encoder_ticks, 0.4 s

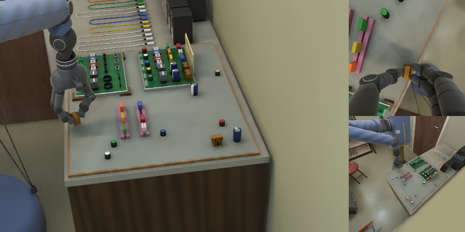R joints 117 49 -123 135 -70 4 -36, 545 -257 64, 0 0 -100, -88 -47 0, 17, tips 0 -20 177, 15 20 178, -15 18 178. Torso joints 607. Base. Camera 877 -1715 1112, -1 81 -59, 100 0 -3
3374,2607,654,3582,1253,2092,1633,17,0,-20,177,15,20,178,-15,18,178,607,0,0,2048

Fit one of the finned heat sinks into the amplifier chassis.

3365,2482,705,3518,1258,2152,1779,2,0,-8,172,15,11,175,-15,7,175,606,0,0,2048
